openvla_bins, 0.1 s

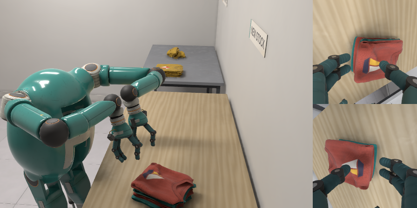R -108 216 1412, 28 94 19, -86 16 49, 53, tips 0 -35 146, 12 34 146, -12 34 147. L -47 173 1508, 30 93 20, 85 -16 -51, 52, tips 0 35 146, 12 -34 147, -12 -34 147. Base. Camera 945, 1 -92 -39

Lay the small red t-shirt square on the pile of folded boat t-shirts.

128 125 127 130 127 131 106 128 128 128 128 128 128 128 128 128 128 125 127 129 127 131 106 128 128 128 128 128 128 128 128 128 128 128 128
